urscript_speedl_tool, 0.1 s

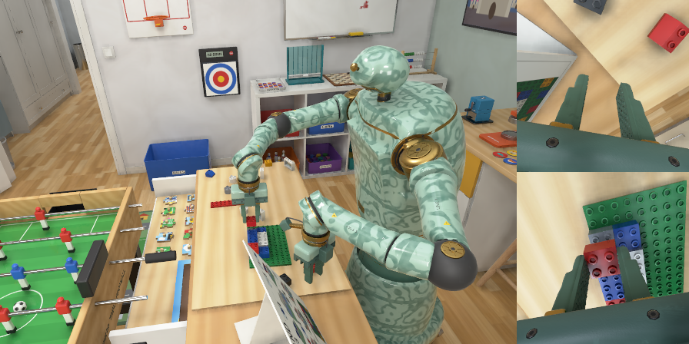R -55 693 923, 0 100 0, 100 0 6, 31. L 115 699 677, 0 100 0, 72 0 69, 32. Base. Camera 780, -2 49 87, 100 4 0

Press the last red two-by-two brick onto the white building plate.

speedl(in_tool([0.003, -0.002, 0.002, 0.00, 0.00, 0.00]), a=5) # right
rq_move(255) # right
speedl(in_tool([0.000, 0.000, 0.000, 0.00, 0.00, 0.00]), a=5) # left
rq_move(182) # left
set_base([0.000, 0.000, 0.00])
